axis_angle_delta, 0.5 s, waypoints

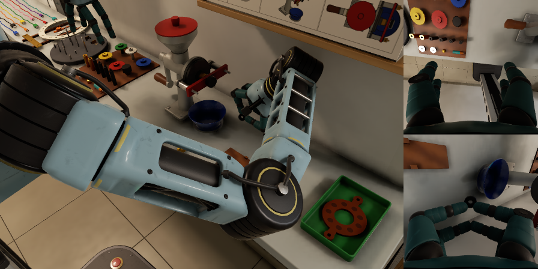R 517 -193 69, 6 57 -82, 9 81 57, 7, tips 19 -12 108, 19 12 108, -19 6 108, -19 -6 108. L 417 253 223, 0 0 -100, 0 -100 0, 112, tips 19 66 131, 19 -66 131, -19 -66 131, -19 66 131. Base. Camera -2 -539 595, 52 51 -69, 64 -76 -8

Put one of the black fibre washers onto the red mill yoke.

right position: 3.0 3.3 5.5; rotation: 0.99 -0.10 0.00 36.6; gripper: 0.0; thumb: 0.0 0.4 -0.3; index: 0.0 -0.5 -0.3; middle: 0.0 -0.5 -0.4; ring: 0.0 0.5 -0.4
left rotation: 0.46 -0.89 -0.05 0.1
base: 0.0 0.0 0.0
